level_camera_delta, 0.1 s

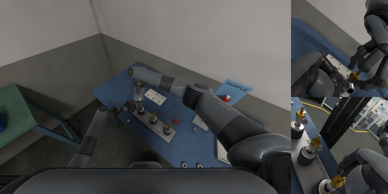R -33 575 383, 0 100 0, -18 0 -98, 38, tips 16 19 124, 26 74 125, 6 74 124, -13 40 66. L -68 611 376, 96 25 -13, -13 0 -99, 0, tips 23 -44 81, 24 -47 124, 6 -44 75, -13 -40 67. Base. Head 0 52. Camera 696, 0 79 62, 100 0 0

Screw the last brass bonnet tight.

R500500500500500500499t500500500i500498500m500499500r500500500 L500500500t500500499i500501500m500500500r500500500 B500500500
